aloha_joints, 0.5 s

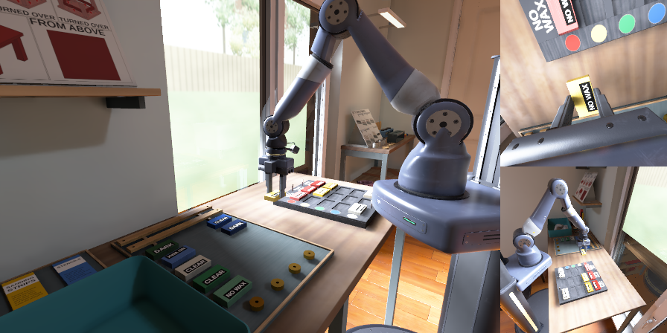R joints 35 48 95 0 37 101, 410 -245 88, 0 0 -100, -70 71 0, 39. Torso joints 578. Base. Camera 603 597 395, -12 -96 -24, -99 13 -1
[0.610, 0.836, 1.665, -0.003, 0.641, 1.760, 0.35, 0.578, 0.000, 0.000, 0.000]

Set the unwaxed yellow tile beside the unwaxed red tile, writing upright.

[0.909, 0.777, 1.844, 0.003, 0.520, 1.447, 0.27, 0.577, 0.000, 0.000, 0.000]
